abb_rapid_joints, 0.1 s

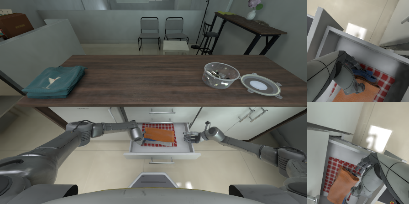R joints 20 55 -69 71 -59 29 -97, 483 -265 560, 28 91 -31, -9 -30 -95, 52, tips 13 17 134, 25 85 135, 6 85 135, -11 85 131. L joints 41 27 -86 68 -137 42 39, 517 88 481, 68 -39 -62, 54 -31 78, 45, tips 14 -20 134, 24 -82 135, 6 -82 136, -11 -82 131. Torso joints 683. Base. Head 0 49. Camera 133 -1 1379, 66 0 -75, 0 -100 0
T_ROB_R: MoveAbsJ [19.8,54.8,-68.7,71.2,-58.6,28.7,-96.7], vmax, fine, tool0;
T_ROB_R: g_MoveTo 52.2;
T_ROB_R: Set_thumb [13.0,16.6,133.8];
T_ROB_R: Set_index [25.3,84.9,135.1];
T_ROB_R: Set_middle [6.3,85.1,135.5];
T_ROB_R: Set_ring [-11.3,85.1,131.1];
T_ROB_L: MoveAbsJ [41.2,27.2,-85.9,68.4,-137.4,42.3,38.8], vmax, fine, tool0;
T_ROB_L: g_MoveTo 45.4;
T_ROB_L: Set_thumb [13.6,-20.1,134.1];
T_ROB_L: Set_index [24.5,-81.9,135.4];
T_ROB_L: Set_middle [6.3,-81.5,135.7];
T_ROB_L: Set_ring [-11.3,-82.3,131.2];
Set_torso [682.7];
Set_base [0.0,0.0,0.0];
Set_head [0.0,48.7];

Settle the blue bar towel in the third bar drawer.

T_ROB_R: g_MoveTo 52.1;
T_ROB_R: Set_thumb [13.4,16.0,133.9];
T_ROB_R: Set_index [25.2,85.5,135.6];
T_ROB_L: MoveAbsJ [40.8,27.9,-85.1,69.1,-136.6,44.3,41.0], vmax, fine, tool0;
T_ROB_L: g_MoveTo 45.5;
T_ROB_L: Set_thumb [13.2,-19.6,134.5];
T_ROB_L: Set_index [24.4,-81.9,135.4];
T_ROB_L: Set_ring [-11.6,-82.1,131.6];
Set_base [-0.1,0.0,0.0];
Set_head [0.1,48.6];
